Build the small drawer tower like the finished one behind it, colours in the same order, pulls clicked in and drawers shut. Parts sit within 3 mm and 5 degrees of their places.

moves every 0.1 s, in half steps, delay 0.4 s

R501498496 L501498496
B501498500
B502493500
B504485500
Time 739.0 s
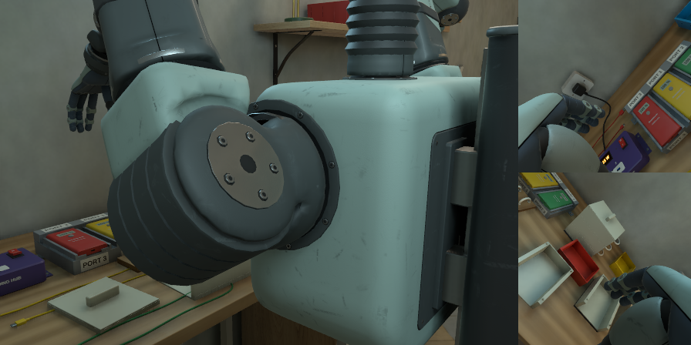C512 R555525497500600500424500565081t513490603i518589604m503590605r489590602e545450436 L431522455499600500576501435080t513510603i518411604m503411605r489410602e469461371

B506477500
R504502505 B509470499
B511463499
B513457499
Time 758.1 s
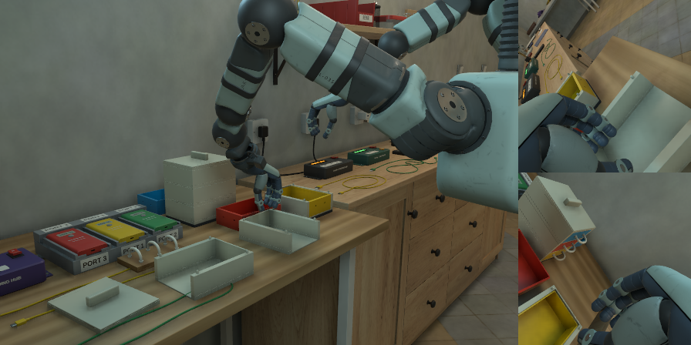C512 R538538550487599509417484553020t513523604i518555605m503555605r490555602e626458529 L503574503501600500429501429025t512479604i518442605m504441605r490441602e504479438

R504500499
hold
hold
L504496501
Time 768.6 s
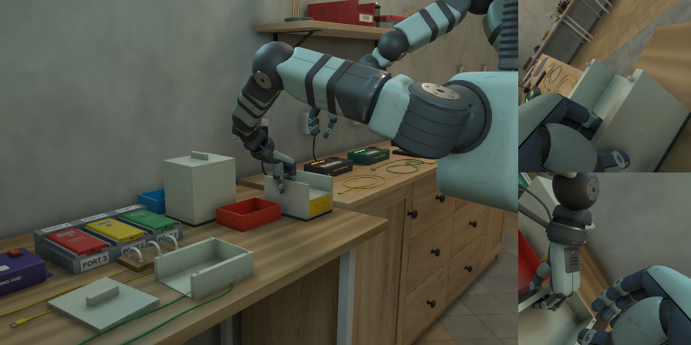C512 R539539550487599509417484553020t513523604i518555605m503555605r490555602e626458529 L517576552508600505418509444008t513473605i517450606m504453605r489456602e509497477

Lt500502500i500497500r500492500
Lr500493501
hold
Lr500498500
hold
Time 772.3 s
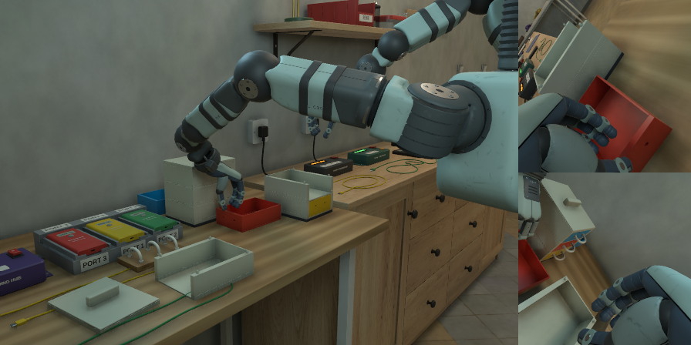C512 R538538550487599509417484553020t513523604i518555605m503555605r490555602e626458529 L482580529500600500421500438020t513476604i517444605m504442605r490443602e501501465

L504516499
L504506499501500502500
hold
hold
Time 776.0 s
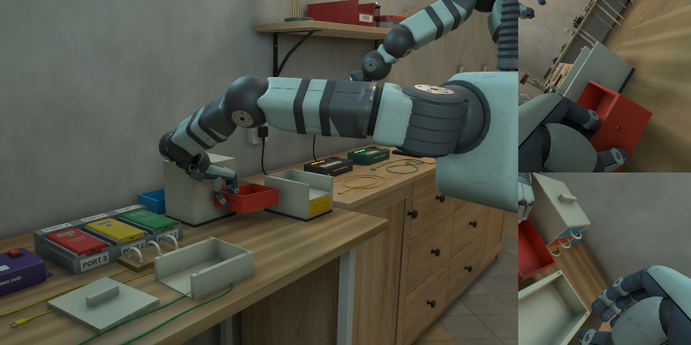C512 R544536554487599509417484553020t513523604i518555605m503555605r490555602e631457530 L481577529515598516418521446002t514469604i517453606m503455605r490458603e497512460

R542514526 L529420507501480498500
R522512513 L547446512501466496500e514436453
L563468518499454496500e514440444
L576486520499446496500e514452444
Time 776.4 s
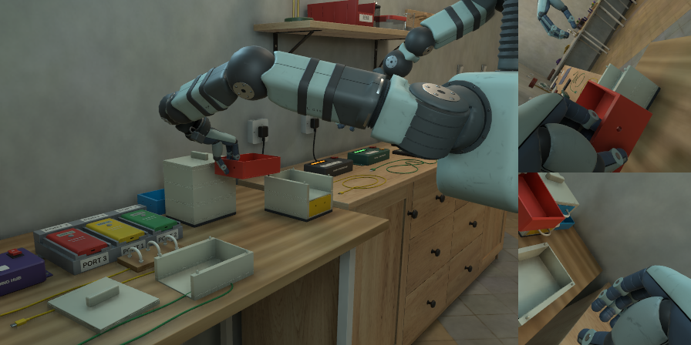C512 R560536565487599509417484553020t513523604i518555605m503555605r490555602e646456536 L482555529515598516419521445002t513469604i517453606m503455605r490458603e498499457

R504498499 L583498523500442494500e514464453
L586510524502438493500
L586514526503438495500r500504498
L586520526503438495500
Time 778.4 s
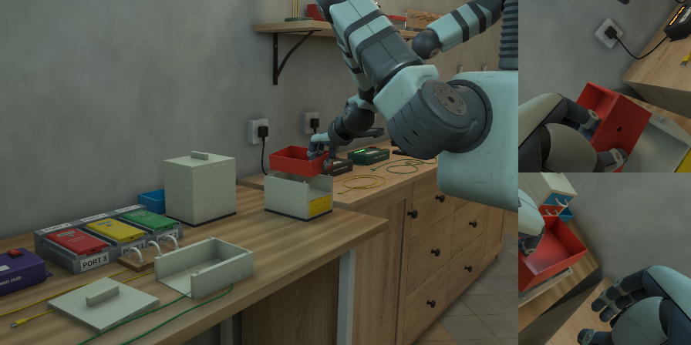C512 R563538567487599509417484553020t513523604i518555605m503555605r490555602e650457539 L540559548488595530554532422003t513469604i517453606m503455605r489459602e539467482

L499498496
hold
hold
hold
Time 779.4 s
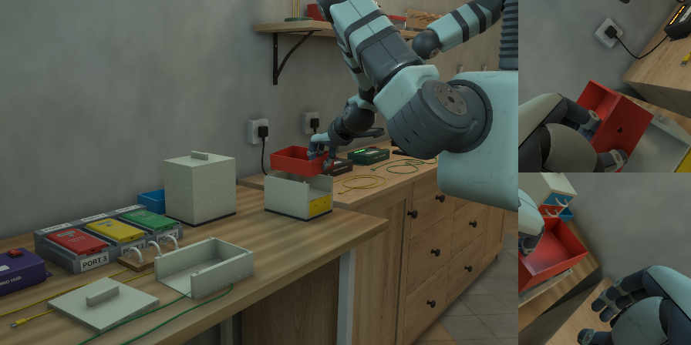C512 R564538567487599509417484553020t513523604i518555605m503555605r490555602e650457539 L540559548488595530554532422003t513470604i518454606m503455605r490459603e539467482

L501514498500498500500
L499514496500498500500
L496508495500496500500
L495504495500496500500
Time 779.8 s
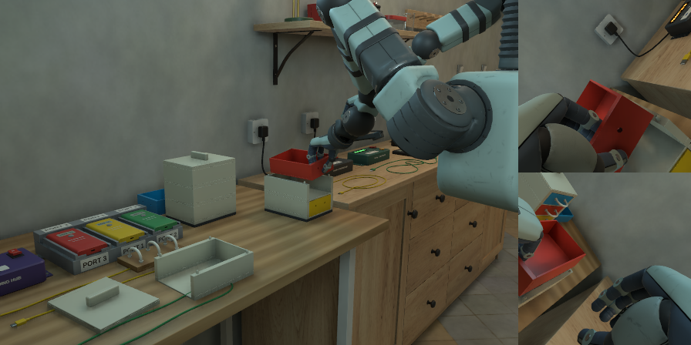C512 R564538567487599509417484553020t513523604i518555605m503555605r490555602e650457539 L540561549489595530556531423003t513470604i518454606m503455605r490459603e539468484

L497504497497496503500
L499506498493498506500
L502510499490500509500
L504516499489502511500
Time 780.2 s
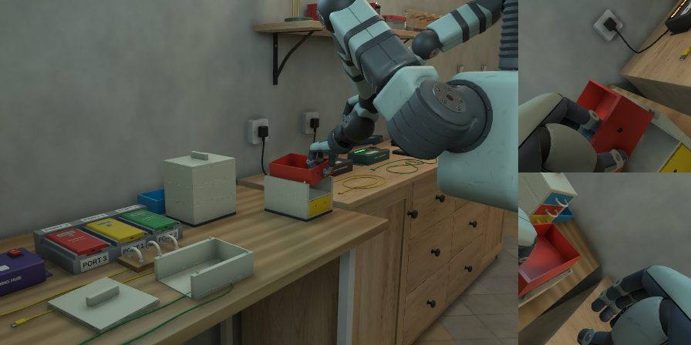C512 R564538567487599509417484553020t513523604i518555605m503555605r490555602e650457539 L540564549489595530558531424003t513470604i518454606m503455605r490459603e540470487

L504522499490502509500t499491497
L504528499492502508500
L502528499495502505500
L501526502497502503500
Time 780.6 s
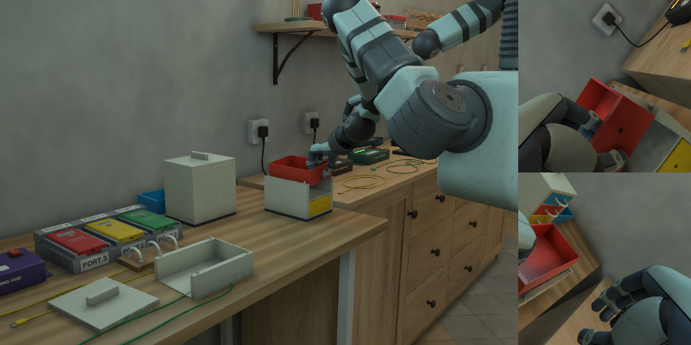C512 R564538567487599509417484553020t513523604i518555605m503555605r490555602e650457539 L539566549485596526558529424003t513470604i518454606m503455605r490458603e542471489

L501522502
L498518501
L498510501
L500506500
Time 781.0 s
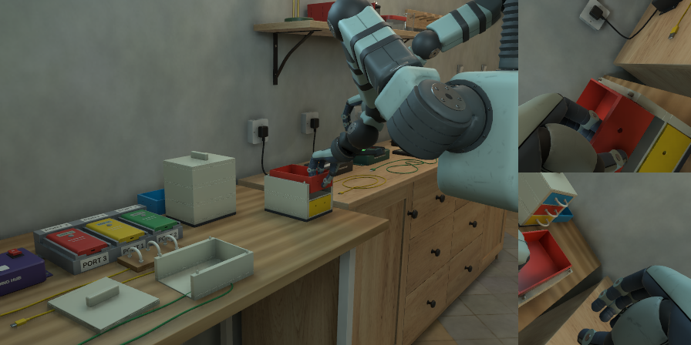C512 R564538567487599509417484553020t513523604i518555605m503555605r490555602e650457539 L540571549480596520555528421003t513470604i518454606m503455605r490459603e546475493

L499502498501502502500
hold
hold
hold
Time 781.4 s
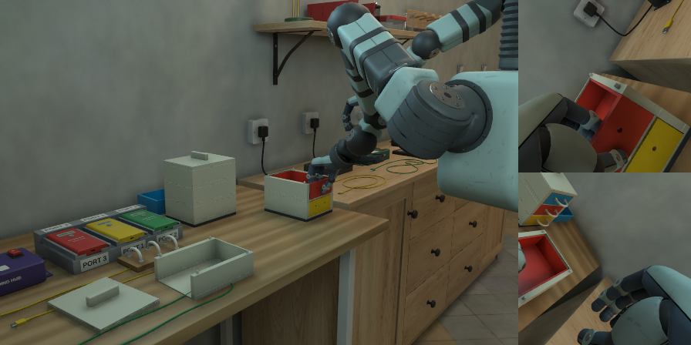C512 R564538567487599509417484553020t513523604i518555605m503555605r490555602e650457539 L539575550480596519554527420003t513470604i518454606m503455605r490459603e546478495

R520494511 Lt499496499i500504499m500501500r500502499
R540488526 Lt500501500i500501500m500501500r500500501
R558488538 Li500499500m500499500r500499500
R565496540
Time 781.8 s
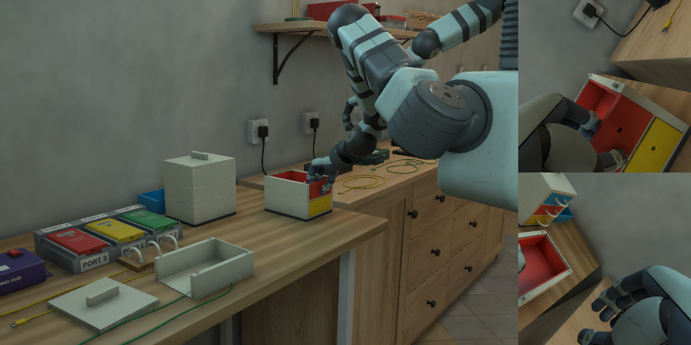C512 R564538567487599509417484553020t513523604i518555605m503555605r490555602e650457539 L539576550479596519553528420003t513470604i518454606m503455605r490459603e546478496

R558504536 L502498499t500501500i500499500m500498500r500498499
R542510526 L499492498i500499500m500498500
R523506514 L499470498t500505500i500495499m500495500r500495500
L497446497t500501500i500497499m500497500r500497500
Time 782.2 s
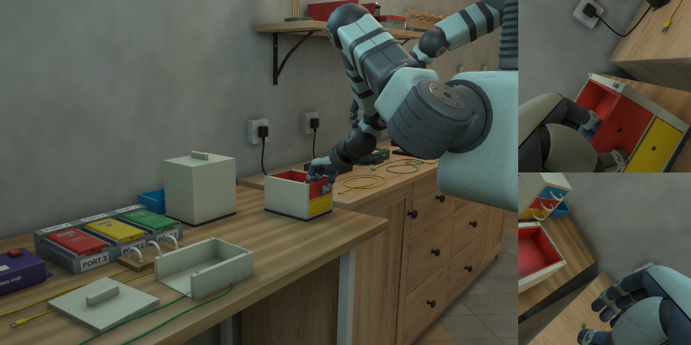C512 R571537572487599509417484553020t513523604i518555605m503555605r490555602e658458540 L539576550479596519553528420005t513471604i518452606m503455605r489458603e546478496

L496426495499502498500t500504500i500495500m500494500r500493500
L490424488499508498500t500506500i500493500m500492500r500490500
L476448471498528499500t499507500i500493500m500492500e419466419
L456480454495548497500t500504500r500492500e370490391
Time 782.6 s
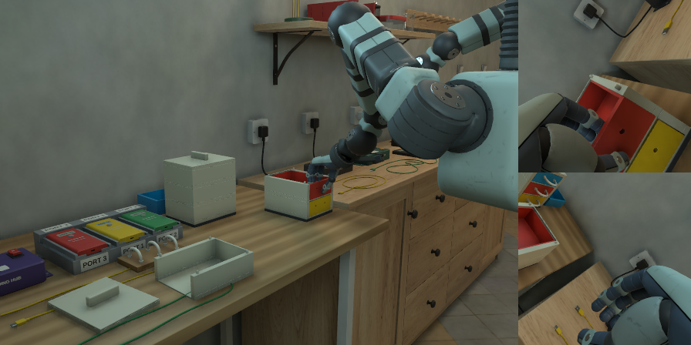C512 R580538579487599509417484553020t513523604i518555605m503555605r490555602e667461543 L540574551479596519553528420009t513473604i518450606m503452605r490455602e546476494

L443500443495558495500i500498500e362506370
L442502441496560495500e384518364
L449500442497562497500
L451502441498564499500
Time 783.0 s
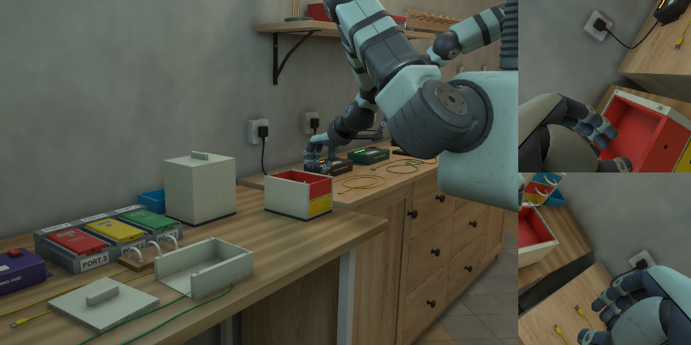C512 R580538579487599509417484553020t513523604i518555605m503555605r490555602e667461542 L538560548481596520546526415023t513479604i518443605m503444605r489446602e539466482

L447506444498564499500
L445510445496564501500
R502500499 L445512445494564502500
L447512442494564502500
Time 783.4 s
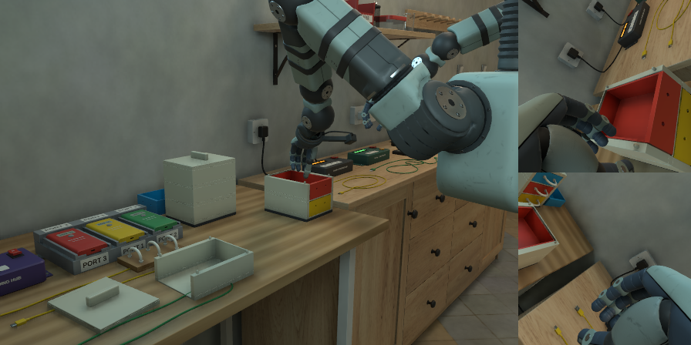C512 R580538578487599509417484553020t513523604i518555605m503555605r490555602e667461542 L526560537493597521509522403027t513481604i518441605m503441605r489441602e514470454

L449510444494564502500
L451510441494564502500
L451510443494564502500
L451510443495564504500
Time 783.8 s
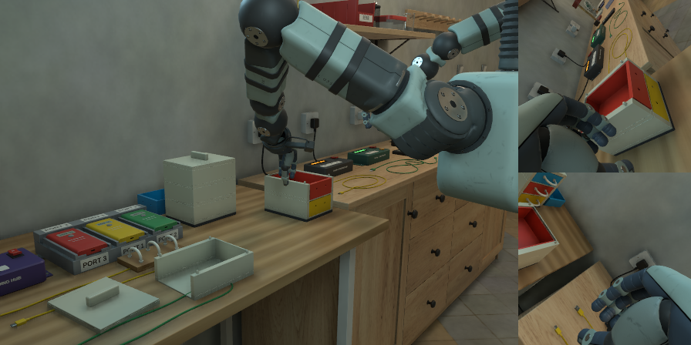C512 R580538578487599509417484553020t513523604i518555605m503555605r490555602e667461542 L515563525502598520465519408027t513481604i518441605m503441605r489441602e504479436

L449510444495564504500
L451510443495562504500
L451510443497562505500
L451512443497562505500
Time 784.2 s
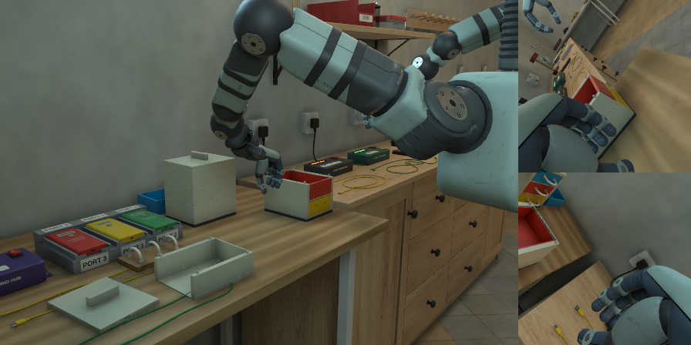C512 R580538578487599509417484553020t513523604i518555605m503555605r490555602e667461542 L504565513509599514428516432027t513481604i518441605m503441605r489441602e503482437

L451512443497562505500
L451514443497562505500
L451514443500562506500
L451514443500562506500
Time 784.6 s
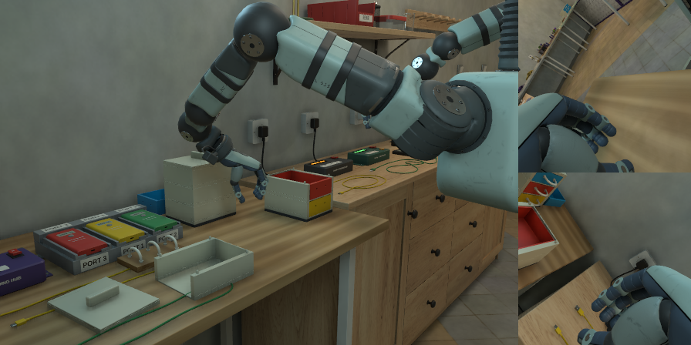C512 R580538578487599509417484553020t513523604i518555605m503555605r490555602e667461542 L493567501510599507405511471027t513481604i518441605m503441605r489441602e502484446

L451514443500562506500
L451514443502562506500
L451514443504562507500e504530538
L452514445504560507500e499542534
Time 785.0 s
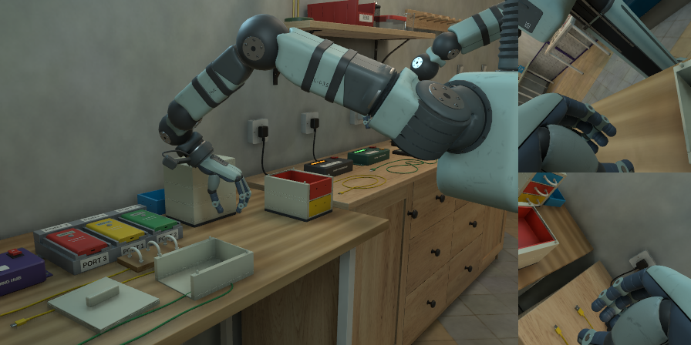C512 R580538578487599509417484553020t513523604i518555605m503555605r490555602e667461542 L482570489508600501401507515027t513481604i518441605m503441605r489441602e503487457

L462520452502550506500e495550528
L473526464501538504500e496548522
L488520480501522502500
L498508492
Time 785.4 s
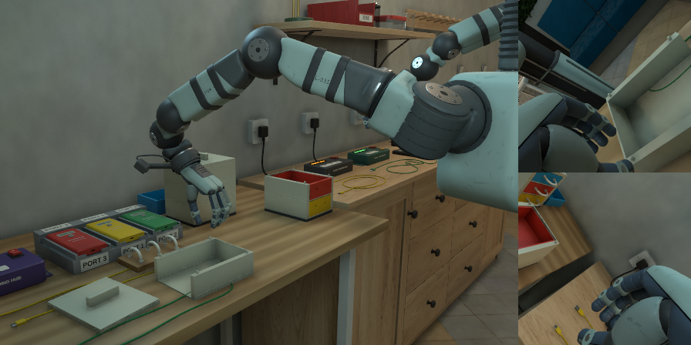C512 R580538578487599509417484553020t513523604i518555605m503555605r490555602e667461542 L471573478503600500418503556027t513481604i518441605m503441605r489441602e505492466

hold
hold
hold
hold
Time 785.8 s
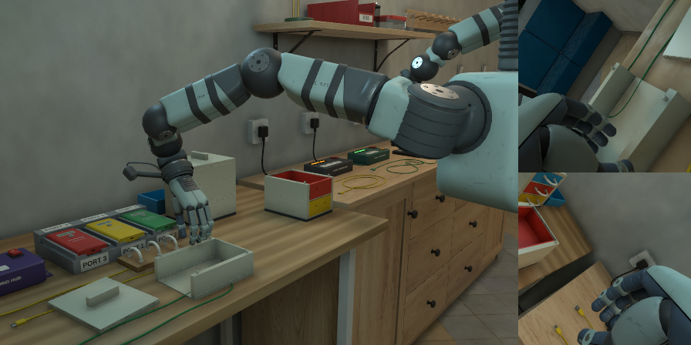C512 R580538578487599509417484553020t513523604i518555605m503555605r490555602e667461542 L465578470500600500437500577027t513481604i518441605m503441605r489441602e504500471

L504498499
R504500501 L506498500
hold
L504498499
hold
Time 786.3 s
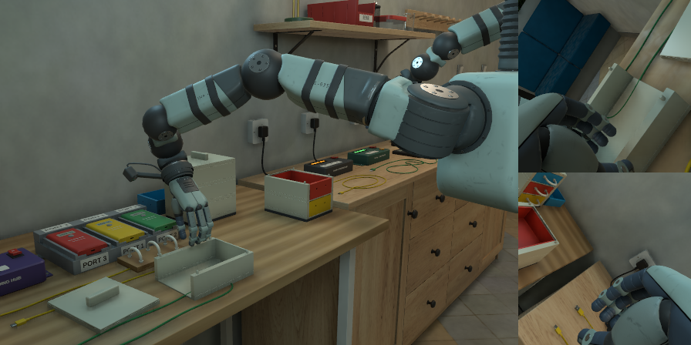C512 R580538578487599509417484553020t513523604i518555605m503555605r490555602e667461542 L465578470500600500437500578027t513481604i518441605m503441605r489441602e504500471

hold
L499504496t500498500i500503500m500502500r500502500
L498510494i500501500m500500501
L498522494501500502500t500493499i500503499m500501500r500502500
L499532496t500498500i500501500m500502500
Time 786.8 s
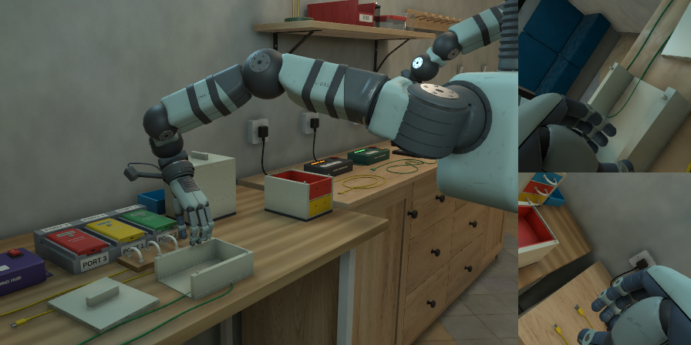C512 R580538579487599509417484553020t513523604i518555605m503555605r490555602e667461542 L465578470500600500437500578027t513481604i518441605m503441605r489441602e504500472

L501538498t500499500i500501500m500501500
L501536498t500496500i500503500m500502500
L503526497t500501500i500499500m501500500
L504516499t500497500i500502500m500502500
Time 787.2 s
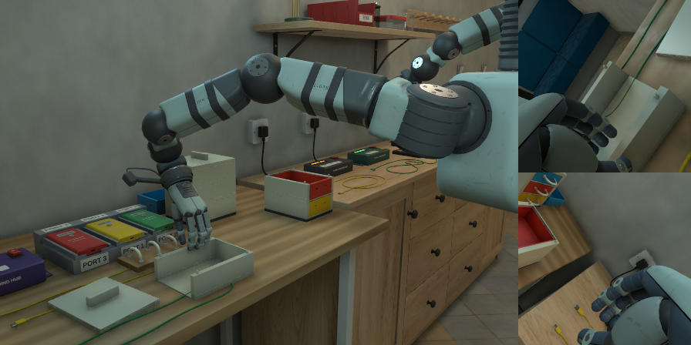C512 R580538579487599509417484553020t513523604i518555605m503555605r490555602e667461542 L464582470500600500437500578021t513477604i518444605m503442605r489443602e504502471

L504506499t499503500i500499500m500499500
Lm499500500
Lm500499500
Lt500500501i500501500m500502500r500502500
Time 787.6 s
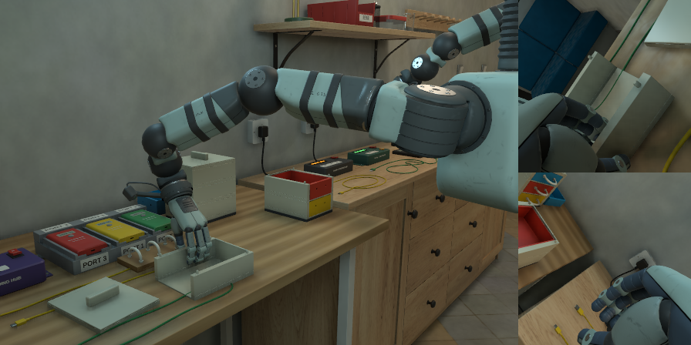C512 R580538579487599509417484553020t513523604i518555605m503555605r490555602e667461542 L464588469500600500437500578018t513475604i518444605m504444605r490443602e503508472

Lt500497500i500503500m500505500r500505500
Lt500496500r500505500
Lt500495500i500504500m500505500r500505500
Li500504500m500505500r500505500
Lt500497500i500504500m500505500r500505500
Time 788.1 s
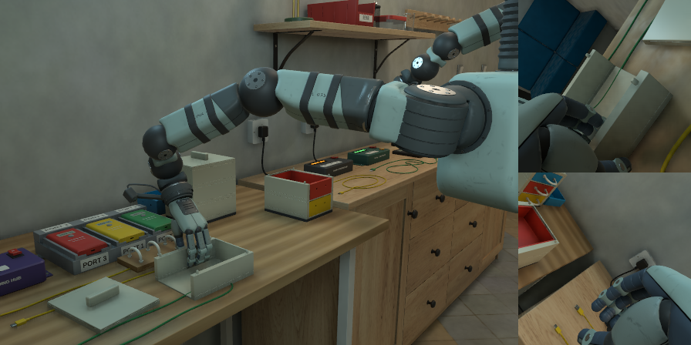C512 R580538579487599509417484553020t513523604i518555605m503555605r490555602e667461542 L464589469500600500437499578021t512478604i518444605m503444605r490444602e503508472

Lt500496500i500504500m500505500r500506500
Lt500499500i500504500r500506500
Lt500498499i500500499m500501499r500503500
Lt501493498i500502499m500501499
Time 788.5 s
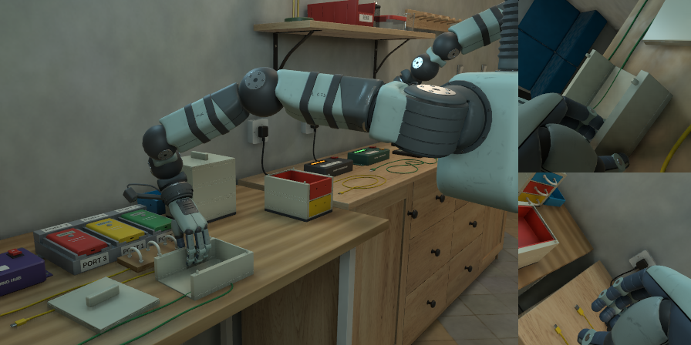C512 R580538579487599509417484553020t513523604i518555605m503555605r490555602e667461542 L464589469500600500437500578010t513473604i518449605m503450605r489450602e503508472

Lt501488496i500503498m501502498r500501499
Lt501488496i500505498r500502499
Lm500504498
L502496499497502497500m500504499
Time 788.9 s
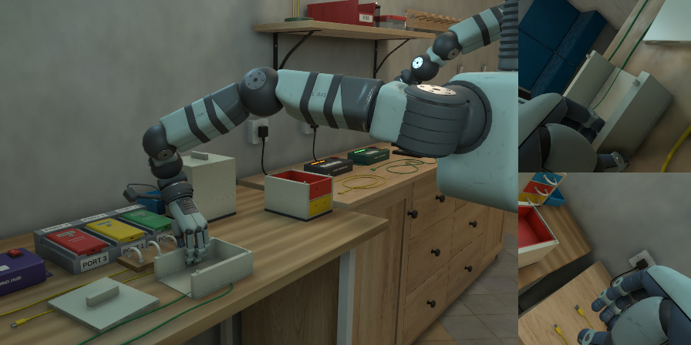C512 R580538579487599509417484553020t513523604i518555605m503555605r490555602e667461542 L464589469500600500437500578007t513473605i518452605m503454606r489456603e503508472

L502492499492504492500t500490497
L501486502486508485500r501502499
L500478500483510482500
L502462499487506485500
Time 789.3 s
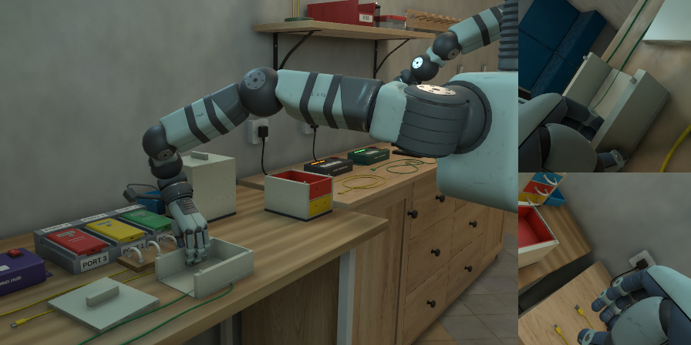C512 R580538579487599509417484553020t513523604i518555605m503555605r490555602e667461542 L464589469500600500437500578006t513470604i518451605m504453605r489456602e503508472

L502452499493504491500
L504464501
L506484498
L504496499
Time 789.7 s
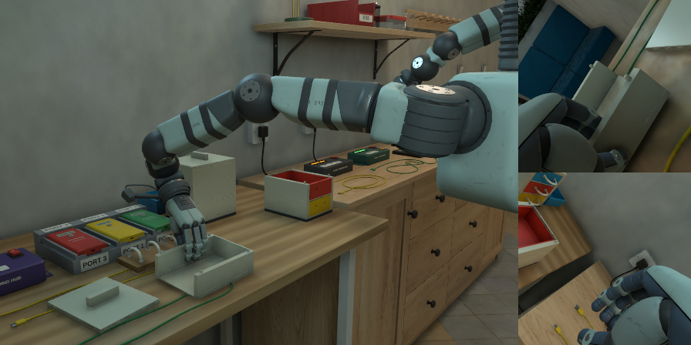C512 R580538579487599509417484553020t513523604i518555605m503555605r490555602e667461542 L464587469509599491442512580005t514470604i518450605m503453606r490456602e501511468

hold
L502494499
L504470499500498500500
L508448506500496500500
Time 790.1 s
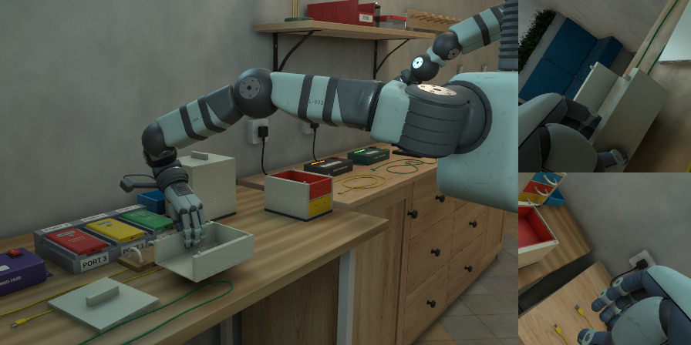C512 R580538579487599509417484553020t513523604i518555605m503555605r490555602e667461542 L464580469512599488444517581005t514470604i518450605m503453606r490456602e501509467

L525444530500482500500
L541452559500468500500
L553462579500458500500
L557468588500452500500
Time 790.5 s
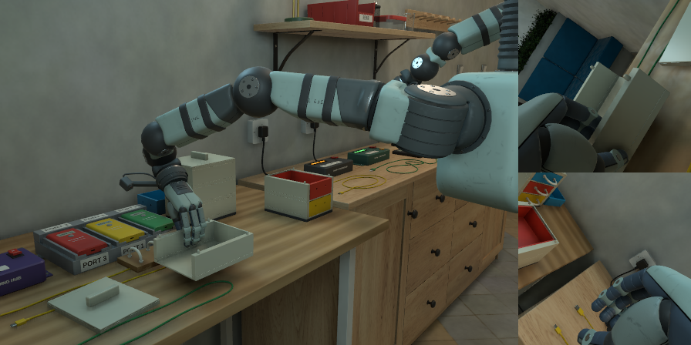C512 R580538579487599509417484553020t513523604i518555605m503555605r490555602e667461542 L464578470512599488443517581005t514470604i518450605m503453606r490456602e501507467

L560472589500450500500t498491497i499507498m500504498
L561474587500450500500
L561474587499450498500
L559472587500450500500
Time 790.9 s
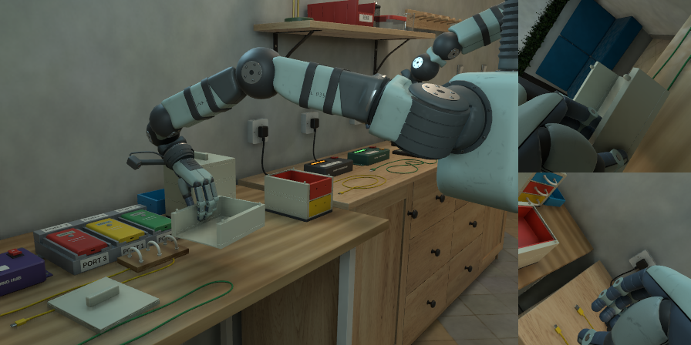C512 R580538579487599509417484553020t513523604i518555605m503555605r490555602e667461542 L471569480514599491428516568005t514470604i518450605m503453606r490456602e502499466

L560474589500450500500
L560476589502452499500
L559478587502452499500
L559482587502450499500
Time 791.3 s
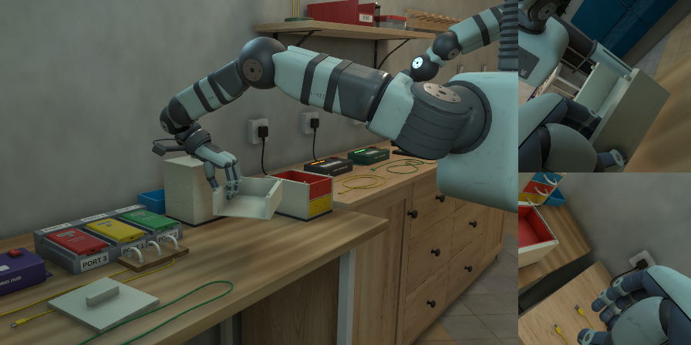C512 R580538579487599509417484553020t513523604i518555605m503555605r490555602e667461542 L483564499517599496409517538005t513470604i518450605m503453606r490456602e503495466

L560488589502450499500
L560494589500450500500
L560500589500450500500
L559502585502452499500
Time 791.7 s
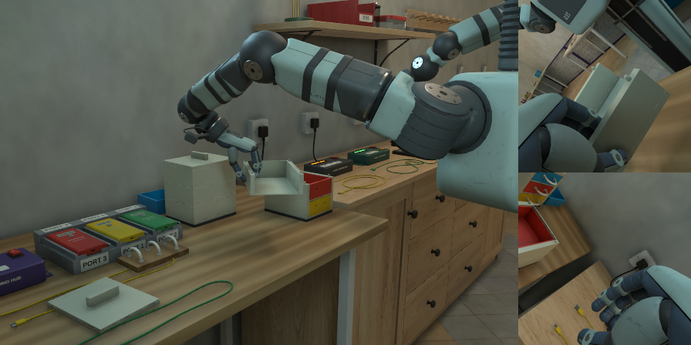C512 R580538579487599509417484553020t513523604i518555605m503555605r490555602e667461542 L495559519517599503401517504005t513470604i518450605m503453606r490456602e504493465

L552504575502458501500
L542502561502466501500
L530502541502476499500
L519500524502486499500
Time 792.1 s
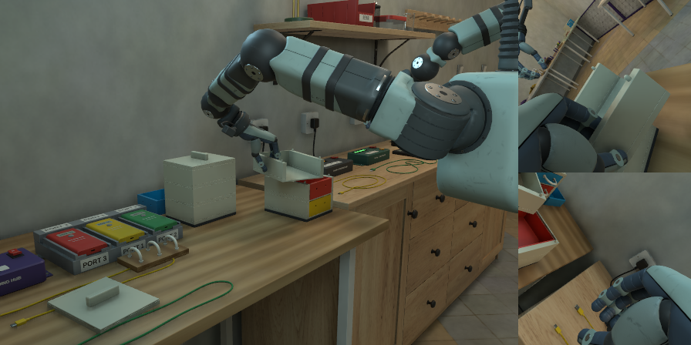C512 R580538579487599509417484553020t513523604i518555605m503555605r490555602e667461542 L507557538515599508406517469005t513470604i518450605m503453606r490456602e504492465

L509500510502492499500
hold
hold
hold
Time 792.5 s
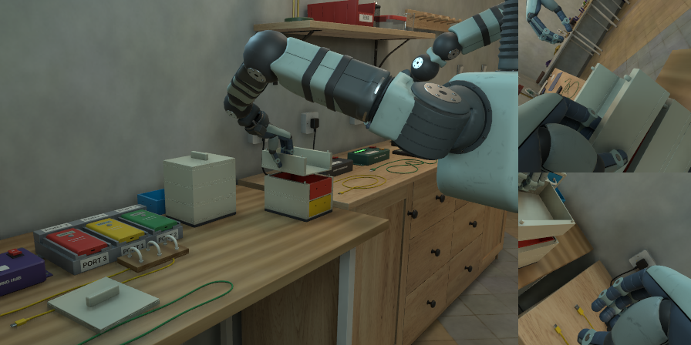C512 R580538579487599509417484553020t513523604i518555605m503555605r490555602e667461542 L515558551512599512417517447005t513470604i518450605m503453606r490456602e505493468

hold
hold
hold
hold
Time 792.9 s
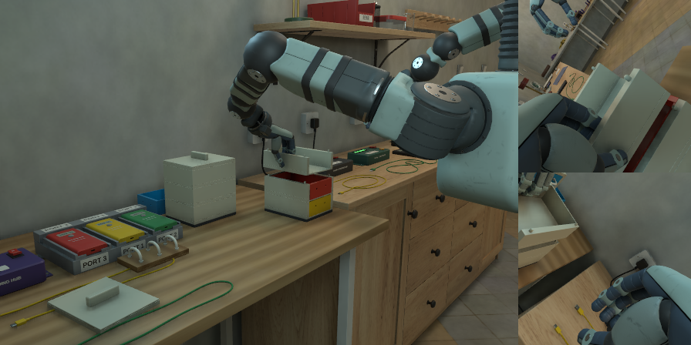C512 R580538579487599509417484553020t513523604i518555605m503555605r490555602e667461542 L516558553512598513419517444005t513470604i518450605m503453606r490456602e505493468

L501500498
L501502498
L501506496
L501508496501502498500
L503508495
L503508495501502498500
L503510495
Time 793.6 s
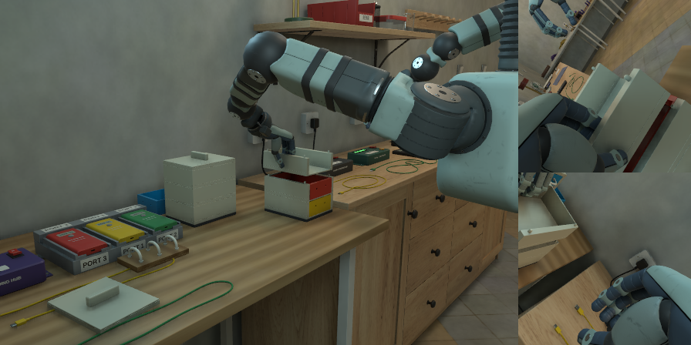C512 R580538579487599509417484553020t513523604i518555605m503555605r490555602e667461542 L516559553512598513419517444005t513470604i518450605m503453606r490456602e505493468

L503510497501500498500
L501510498500500500500t498492497m501505497
L501508498497500503500
L502506499493500506500
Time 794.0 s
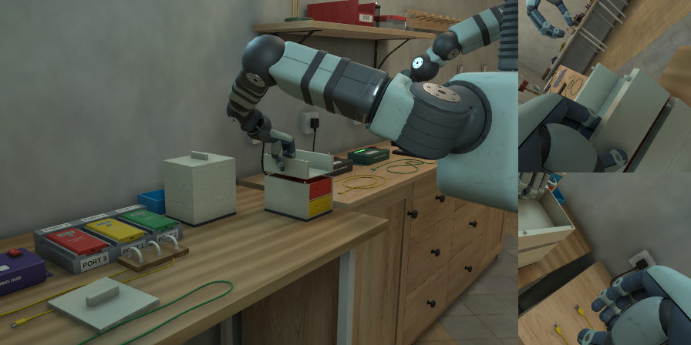C512 R580538579487599509417484553020t513523604i518555605m503555605r490555602e667461542 L516561552514598514419519445005t513470604i518450605m503453606r490456602e505494468

L502504499491500507500
L502504499493500506500
L503502497495500505500
hold
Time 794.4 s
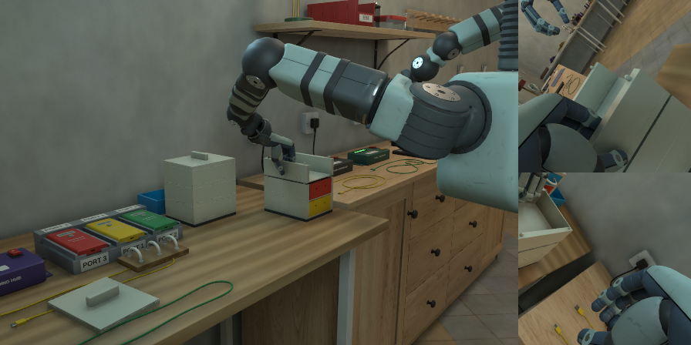C512 R580538579487599509417484553020t513523604i518555605m503555605r490555602e667461542 L517563552513598512418517445005t513471604i518451605m504454605r490456602e504495469

L501500498
hold
hold
Lt498492498i500505499m500503499r500501500
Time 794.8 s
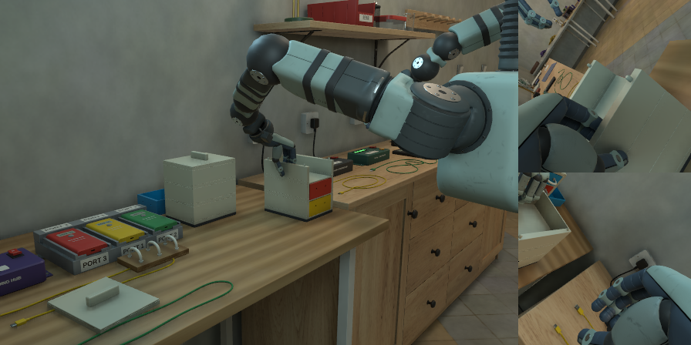C512 R580538579487599509417484553020t513523604i518555605m503555605r490555602e667461542 L517564552509599508418512444005t513471604i517451605m504454605r490456602e506494471

Lt499497499i500502499m500501499
Lt500501500i500500499m500499500r500499500
Li500499500
Lt500501500m500499500r500499500
L501500498t500501500i500499500m500499500r500499500
Lt500502500i500498500m500498500r500497500
Lt500505500i500495500m500494500r500493500
Lm500492500r500493500
Lt500503500r500492500
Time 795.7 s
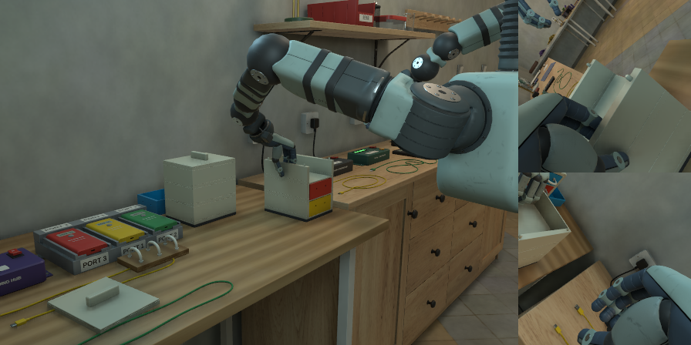C512 R580538579487599509417484553020t513523604i518555605m503555605r490555602e667461542 L517564552509599508418511444009t513473604i518449605m504452605r490455602e507494471

Lr500494500
hold
hold
hold
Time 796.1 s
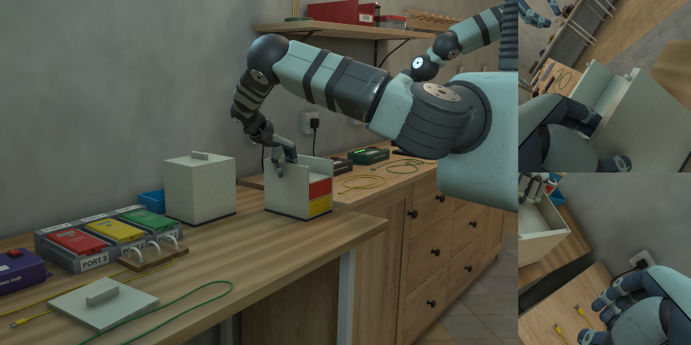C512 R580538579487599509417484553020t513523604i518555605m503555605r490555602e667461542 L517565552509599508418511444019t513477604i518445605m504446605r490449602e507494471

L501496498
L501488498
L501476498m499500500e499498498
L501460498
L502446499
